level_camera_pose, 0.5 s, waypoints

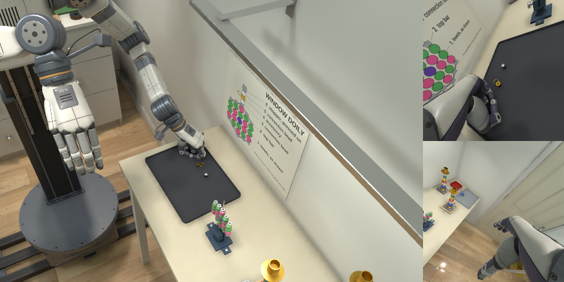R -216 601 523, 0 100 0, 47 0 -88, 96, tips 15 -12 123, 21 106 124, 4 106 125, -13 107 122, -28 104 102. L -10 1093 910, 0 100 0, -96 0 28, 4, tips 17 -32 106, 18 -58 108, 6 -43 74, -10 -40 66, -21 -39 60. Camera 1095, 4 74 67, 100 -6 0
R446650381500600500547500412096t500500500i500500500m500500500r500500500l500500500 L498773477500600500404500528004t500500500i500500500m500500500r500500500l500500500

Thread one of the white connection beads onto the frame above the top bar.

L498772477500600500404500528000t501493498i501506497m500500495r500500495l501499495
